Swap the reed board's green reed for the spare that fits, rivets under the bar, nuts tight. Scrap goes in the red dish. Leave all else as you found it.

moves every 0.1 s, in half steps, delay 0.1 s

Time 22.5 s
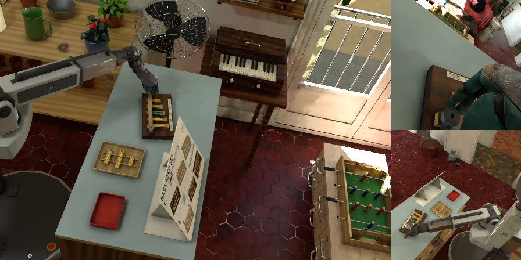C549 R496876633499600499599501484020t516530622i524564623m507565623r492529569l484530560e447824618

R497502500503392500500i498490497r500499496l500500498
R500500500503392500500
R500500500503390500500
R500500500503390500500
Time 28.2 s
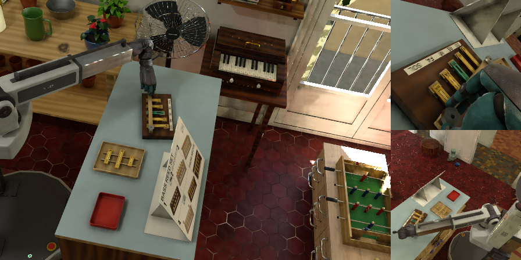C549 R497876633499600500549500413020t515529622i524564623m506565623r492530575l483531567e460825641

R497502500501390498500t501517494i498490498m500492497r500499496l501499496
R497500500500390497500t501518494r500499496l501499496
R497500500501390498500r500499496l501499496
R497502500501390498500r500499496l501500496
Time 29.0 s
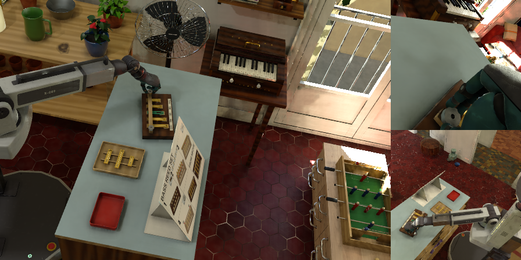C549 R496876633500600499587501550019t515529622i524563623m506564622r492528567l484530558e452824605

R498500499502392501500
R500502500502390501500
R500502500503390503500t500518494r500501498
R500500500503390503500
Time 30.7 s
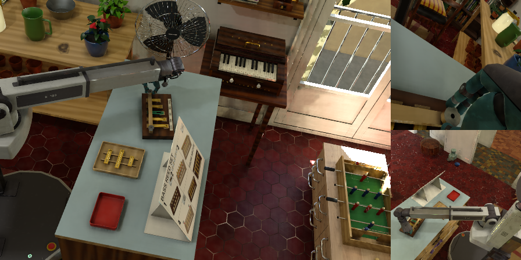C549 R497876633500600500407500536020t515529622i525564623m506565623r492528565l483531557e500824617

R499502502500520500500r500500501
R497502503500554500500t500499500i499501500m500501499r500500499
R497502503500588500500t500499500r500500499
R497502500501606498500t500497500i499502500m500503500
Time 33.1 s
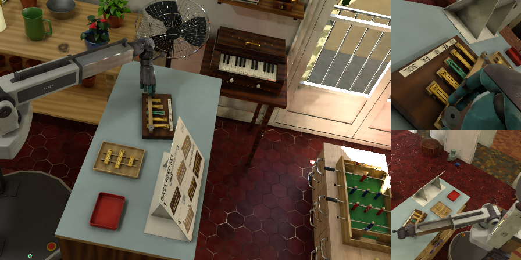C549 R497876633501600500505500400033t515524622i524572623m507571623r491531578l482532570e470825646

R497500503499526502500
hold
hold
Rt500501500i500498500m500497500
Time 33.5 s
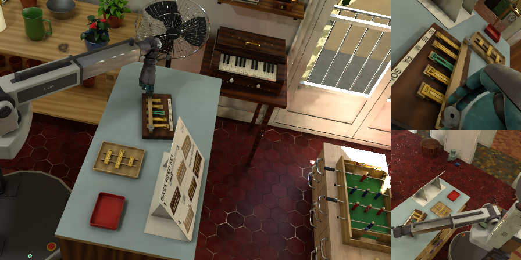C549 R496876633501600500494500400033t515524622i524572623m507571623r491531578l482532570e473825647

R499502502499498502500t500505500i500495500m500494500
Rt500508500i500493500m500494500
R499502502500496500500t500504500m500494500
R499502502500490500500t500499500i500495500m500499500
R499502502500480500500t501504498i499498499m499496498
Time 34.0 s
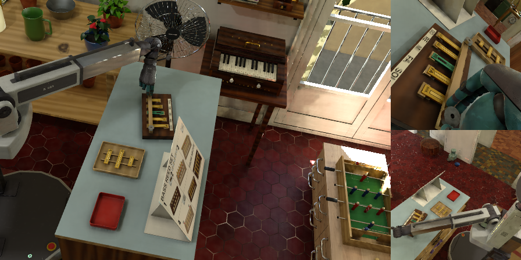C549 R497876633500600500496500400023t515527622i524566623m507566624r491531578l482532570e473825647

R496502502500448500500t501512496i499495499m499493497r500499496l501500498
R496502502500414500500t502519494i499493498m499490496l502499496
R496500502501394498500i499492498r500499496
R497500500501390498500i499492498r500499496l502499496
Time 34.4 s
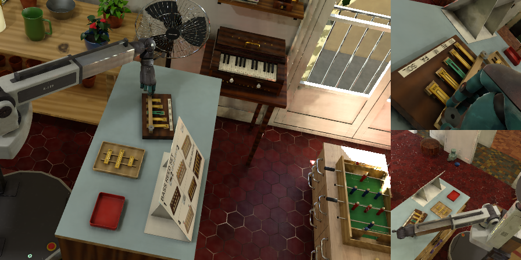C549 R496876633499600500540500408020t516529621i524564623m506564623r492531575l483531567e460825641

R497500500501390498500t499517494r500499496l501499496
R497500500501390498500r500499496l501499496
R497500500501390498500r500499496l501499496
R497500500501390498500r500499496
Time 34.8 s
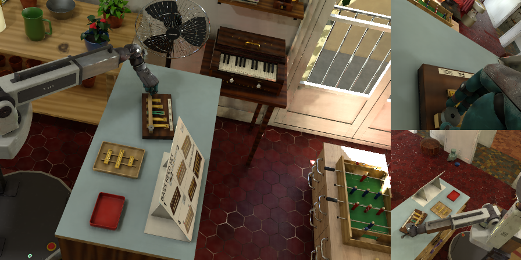C549 R496876633499600500593501464020t517530621i524564623m505564623r492529571l484530562e448824623

R497500500501390498500r500499496l500500498
R497500500501392498500t498516495i498491498r500499496
R498500499503392500500
R500500500503392500500r500500496l500501499
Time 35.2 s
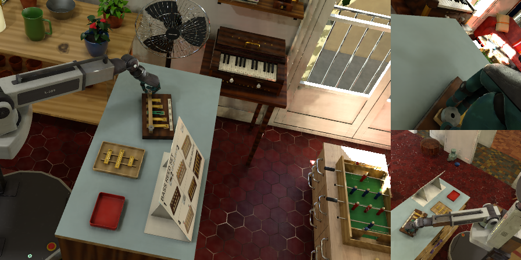C549 R496876633500600498591501541020t516530621i524565623m505564623r492528568l483530559e451824605

R500500500503390500500
R500500500503390503500
R502500501503390503500
R500500503503390503500r500501497l501500500
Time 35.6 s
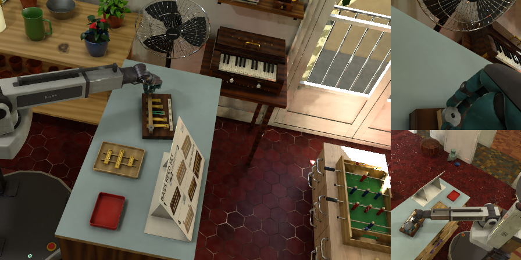C549 R496876633500600499535501593020t516530621i524565623m505565623r492528565l483531557e468824597

R500500503502390501500
R500500503500390503500
R500500503500390503500
R500500503500390503500t498516494m501491497
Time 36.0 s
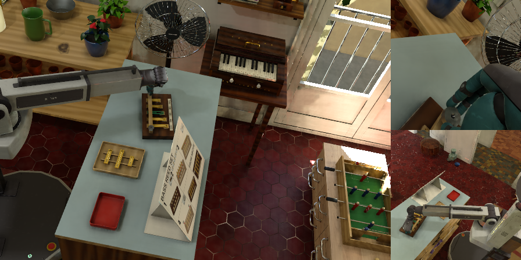C549 R496876633501600499459501591020t515530622i523564623m505564623r492529564l483531557e488824603

R500500503500390503500
R500500503497396503500
R499500504497434503500
hold
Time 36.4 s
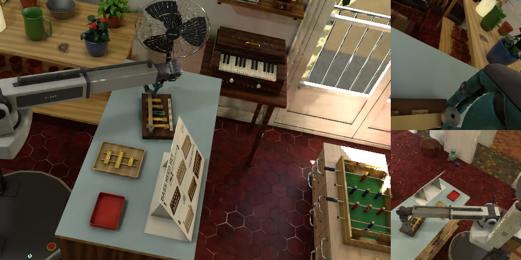C549 R497876633501600500408501539020t514530622i524565623m507565623r493529564l483531557e499824617

R499500502499496502500
hold
Rt499512496i499493498m500492497r499500499
Rt500504499i500498500m500497499r500500499
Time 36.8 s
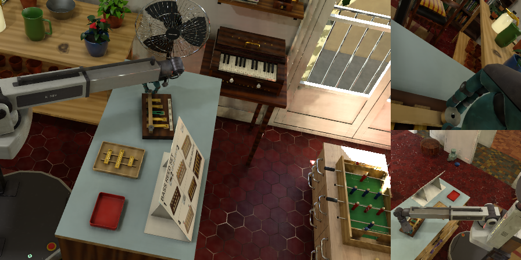C549 R497876633500600500406500535020t514530622i524564623m507565623r492529564l483531557e500824618

R497502503500502500500t500499500i500501500m500501500r501500500l501500500
R497502503500508500500r501500500l501500500
R497502503500520500500t500499500i500501500m500501500r499500500l499500500
R499502502500554500500m500501500r499500500l499500500
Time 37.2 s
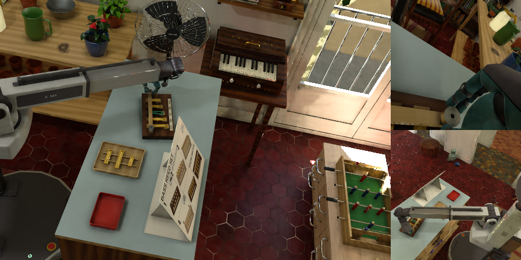C549 R497876633500600500409500541024t515528622i524566623m507567624r493529564l483530556e499824616

R499502502498588499500t500497500i500503500m500503500
R497500500500606500500t500495500i499507500m500505500r500500503l500500502
R497500500501610498500t500496500i499505499r499501507l500501506
R497502500501610498500t500498500i500502499m500502499r499501509l500501510
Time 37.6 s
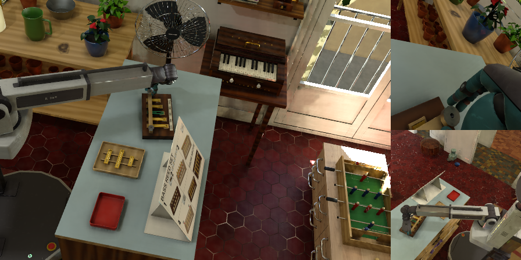C549 R497876633499600499456501590033t514523622i523572624m507571624r492529568l482531559e488824602

R497502500500610497500r499502509l500501510
R497500500500610497500l500501507
R497500500500610497500r500501503
R496500502501610496500r500500502l500501502
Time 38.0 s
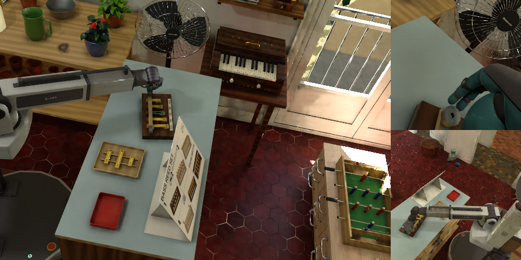C549 R497876633498600499533501594034t514523622i524571623m507571623r491531577l482532568e467824597

R496500502501610496500t501501500r500500501l500501502
R496500502500610497500
R497500503500610497500
R499500504498610496500l500500501
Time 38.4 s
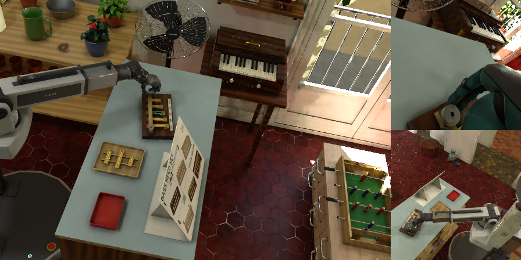C549 R496876632498600501591501543033t515524622i524571623m507571623r491531578l482532570e451824606

R499500504497610497500
R499500504497610497500
R499500504497610497500
R497500503497610497500
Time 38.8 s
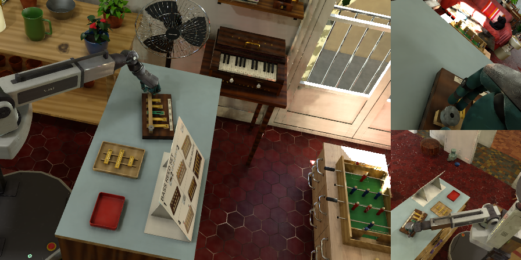C549 R496876633499600502594501466033t515524622i524571623m507571623r491531578l482532570e448824624

R499500502496610499500
R500500503496610499500
R499500504497610500500
R499502504499610502500
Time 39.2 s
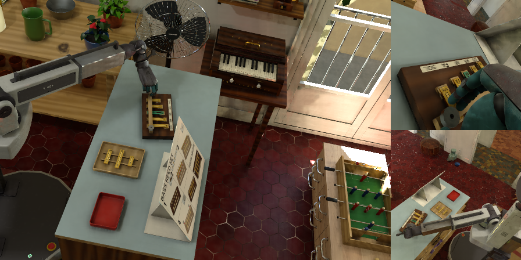C549 R496876633501600501542501409033t515524622i524571623m507571623r491531578l482532570e460824641

R499502502497604503500
R499500502496568502500
hold
R499500502499504502500
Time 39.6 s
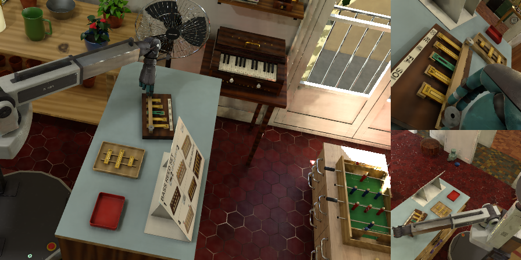C549 R496876633501600500494500400033t515524622i524571623m507571623r491531578l482532570e473825647

hold
R499502502
hold
Rt500503500i500498500m500497500
R499502502500498500500t500507500i500495500m500494500
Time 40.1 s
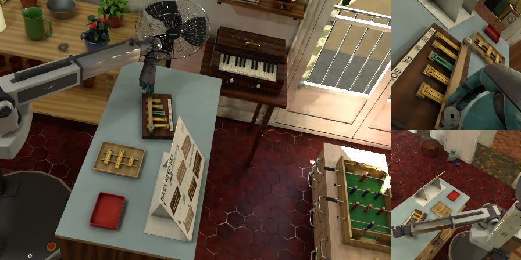C549 R496876633500600500494500400032t515524622i524571623m507571623r491531578l482532570e473825647

Rt500505500i500491500m500491500
R499502502500498500500t500504500i500495500m500496500
R499502502500494500500t500499500i500496500m500501500
R497502503500488500500t500505499i499499500m499498499r500500499
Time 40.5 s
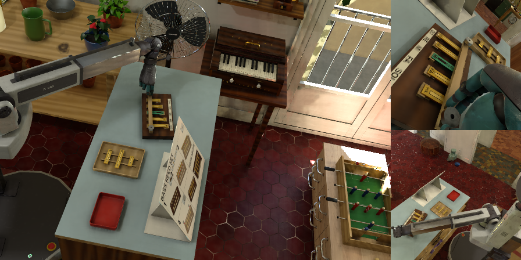C549 R497876633500600500496500400024t515527622i524565623m507566623r491531578l482532570e473825647

R496502502500464500500t501512496i499496499m499494498r500499496l501499498
R497502500500428500500t501514496i499494499m499493498l502499496
R497500500500402500500t501514496i499493498m500493498r500499496
R497500500500392500500t500515495i499493498r500499496l502500496
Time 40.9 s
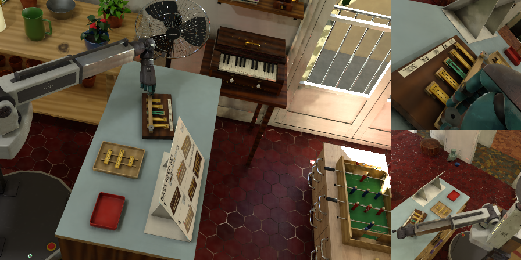C549 R496876633499600500540501408021t516529622i524564623m506564623r492530575l483531566e462824642

R497500500501390498500t500517494i499492498m500493497r500499496l501499496
R497500500501390498500t499518494r500499496l501499496
R497500500501390498500r500499496l501499496
R497500500501390498500t499517494r500499496l501500497
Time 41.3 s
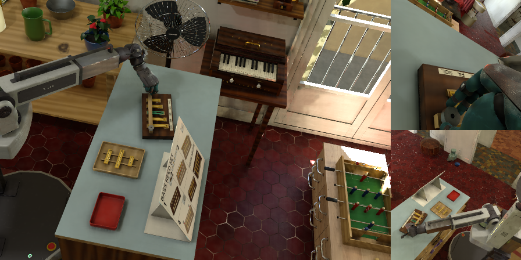C549 R496876633498600499593501464020t517529622i524564623m506564622r492529571l484530561e449824626

R497500500503390497500r500499496l500500497
R497500500503390497500t498517494r500499496
R498500499503390500500
R500500500503392500500t499516494m500492497r500500497l500501499
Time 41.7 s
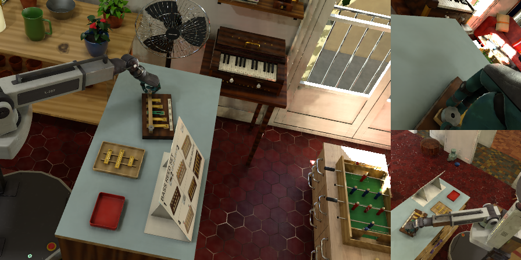C549 R496876633499600499591501541020t516530622i524565623m506565622r492528567l483530558e450823607

R500500500503392500500
R500500500503390500500
R502500501502390501500t498515494i498491497r500501497
R500500503503390503500
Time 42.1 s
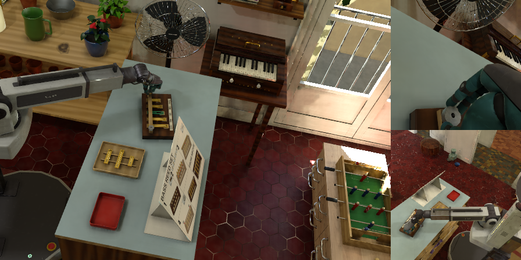C549 R496876633500600498536501593020t516530621i524565623m506565622r492528565l483531557e465823597

R500500503503390503500
R500500503502388501500
R500500503502388501500
R500500503500390503500
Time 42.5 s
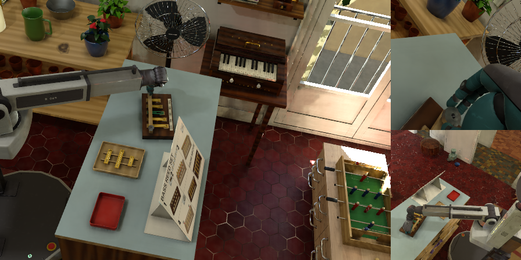C549 R496876633501600500458501591020t515530621i524564622m506565622r492529564l483531557e486824601

R500500503500390503500
R500500503499390502500
R499500504497414503500
R499500504497456503500
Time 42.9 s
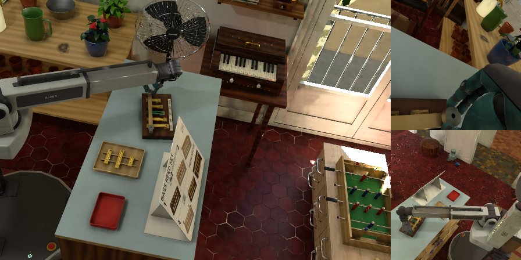C549 R497876633501600500408501540020t515530621i524565622m506565622r492529564l483531557e499824616

hold
hold
Rt499512496i499493499m501494498
R497500503500502500500t500504499i500498500m500498500r500500499
R497500503500508500500t500499500i500501500m500501500r500500501l500500501
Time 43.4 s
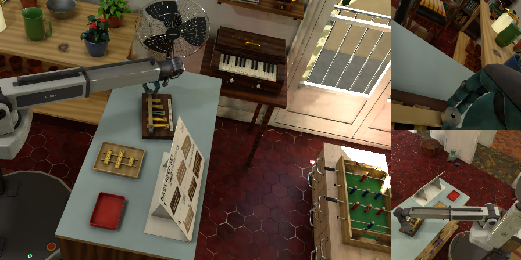C549 R497876633500600500406500535020t515529621i524565623m506565622r492529564l483531557e500824618

R499500502500520500500r499500500l499500500
R499502502500554500500i500501500m500501500r500500499l500500499
R499502502500588500500t500500499i500501500m500501500r500500499l501500500
R497500500500606500500t500498500i500502500m500503500l501500500
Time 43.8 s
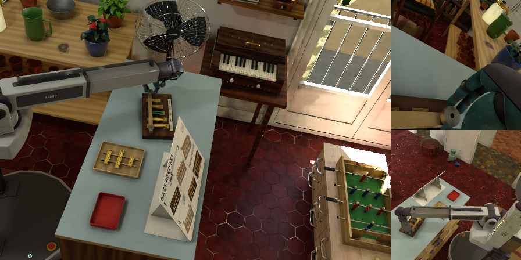C549 R497876633500600500419500559024t515527621i524567623m506567623r492529564l482531556e495824609

R497500500501610498500t500497500i500502500
R497502500500610497500t500498500
R497502500500610497500t500498500m500501500r500500503l500500502
R497500500501610498500i500501500m500502500l500500508
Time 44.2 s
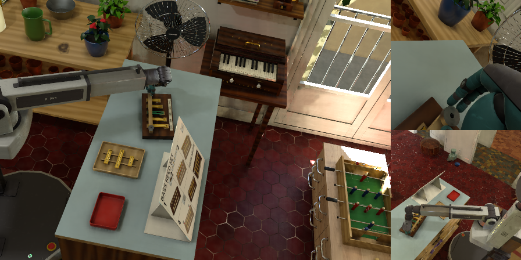C549 R497876633499600499484501599029t515525621i524569623m506569623r492529564l483531556e478824598

R497500500501610498500i500502500r499501509l500500506
R496502502500610497500t500499501l500501506
R496502502498610496500l500500503
R496500502498610496500r500502505l500501506
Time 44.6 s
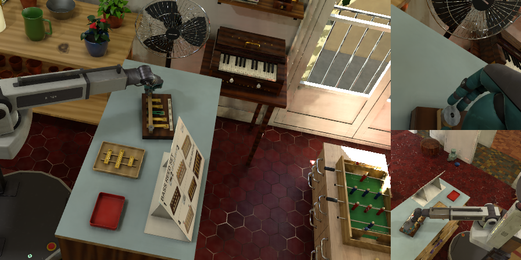C549 R496876633498600500559501580032t515524622i524571623m506571623r491529573l482531564e458824600

R497500503498610496500i500501500r500501503l500501502
R497500503498610496500r500501503l500501502
R499500504498610496500l500501504
R499500504497610497500
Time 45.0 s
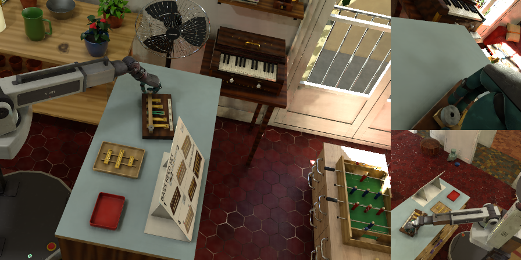C549 R496876633499600501599501515033t515524622i524572623m506571623r491531577l482532567e448824614

R499500504497610497500
R500500503497610497500l500500501
R499500502496610499500
R497500503497612500500
